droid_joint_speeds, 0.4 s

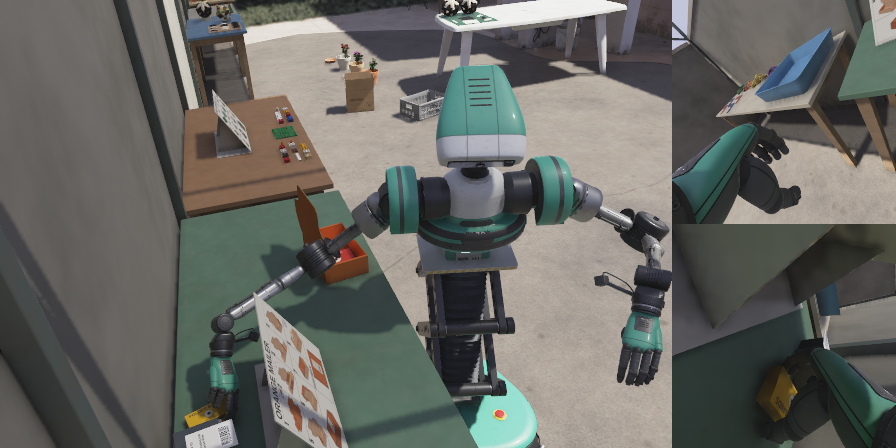R joints 10 53 26 51 84 -56 -104, 435 -723 17, 32 -42 -85, 83 56 3, 77, tips 15 1 125, 24 93 125, 6 93 125, -10 40 66, -21 39 60. L joints 10 62 -3 121 65 -55 3, 493 261 163, 19 -12 -97, -86 45 -22, 47, tips 15 -16 125, 21 -78 126, 4 -78 126, -13 -78 121, -28 -80 109. Torso joints 253. Base. Camera 1328 -304 1122, -85 -6 -53, -2 100 -8

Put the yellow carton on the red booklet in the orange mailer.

[0.01, 0.00, 0.00, -0.01, 0.00, 0.00, 0.00, 0.22, 0.000, 0.004, 0.000, 0.001, -0.007, 0.000, 0.000, -0.006, 0.000, 0.000, 0.000, 0.000, 0.000, 0.000, 0.000, 0.01, 0.00, -0.01, 0.00, 0.00, 0.00, 0.00, 0.52, 0.000, 0.000, 0.000, 0.000, 0.000, 0.000, 0.000, 0.000, 0.000, 0.000, 0.000, 0.000, 0.000, 0.000, 0.000, 0.000, 0.000, 0.000, 0.000]
